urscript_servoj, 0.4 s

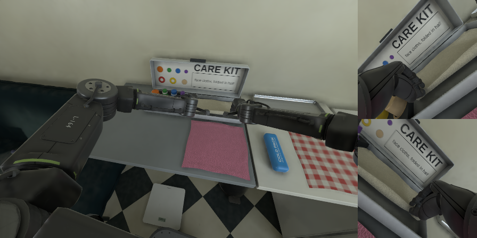R joints 92 25 -118 80 27 -41 94, 697 -98 40, 35 3 -94, 93 10 35, 0, tips 14 26 105, 21 38 104, 5 38 105, -9 36 47, -18 35 43. L joints 87 26 -109 84 25 -58 96, 678 102 38, 35 3 -94, -93 -10 -35, 0, tips 13 -25 104, 19 -38 104, 5 -37 103, -8 -36 47, -18 -35 43. Torso joints 691. Base. Head 16 46. Camera 133 22 512, 67 19 -72, 28 -96 0
servoj([1.6114, 0.4316, -2.0655, 1.3896, 0.4721, -0.7185, 1.6432]) # right
rq_move(255) # right
set_thumb([0.014, 0.026, 0.105]) # right
set_index([0.021, 0.038, 0.104]) # right
set_middle([0.005, 0.038, 0.105]) # right
set_ring([-0.009, 0.036, 0.047]) # right
set_little([-0.018, 0.035, 0.043]) # right
servoj([1.5130, 0.4496, -1.9073, 1.4739, 0.4303, -1.0210, 1.6835]) # left
rq_move(255) # left
set_thumb([0.013, -0.025, 0.104]) # left
set_index([0.019, -0.038, 0.104]) # left
set_middle([0.005, -0.037, 0.103]) # left
set_ring([-0.008, -0.036, 0.047]) # left
set_little([-0.018, -0.035, 0.043]) # left
set_torso([0.691])
set_base([0.000, 0.000, 0.0000])
set_head([0.2797, 0.8017])

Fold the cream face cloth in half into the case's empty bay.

servoj([1.5920, 0.4281, -2.0643, 1.3790, 0.4619, -0.7132, 1.6482]) # right
rq_move(193) # right
set_thumb([0.013, 0.023, 0.104]) # right
set_index([0.020, 0.056, 0.105]) # right
set_middle([0.005, 0.056, 0.105]) # right
set_ring([-0.009, 0.034, 0.053]) # right
set_little([-0.018, 0.033, 0.049]) # right
servoj([1.4954, 0.4444, -1.9090, 1.4610, 0.4271, -1.0160, 1.6817]) # left
rq_move(194) # left
set_thumb([0.013, -0.024, 0.104]) # left
set_index([0.020, -0.055, 0.106]) # left
set_middle([0.005, -0.056, 0.105]) # left
set_ring([-0.008, -0.034, 0.055]) # left
set_little([-0.018, -0.033, 0.048]) # left
set_base([0.000, 0.000, -0.0002])
set_head([0.2771, 0.8014])
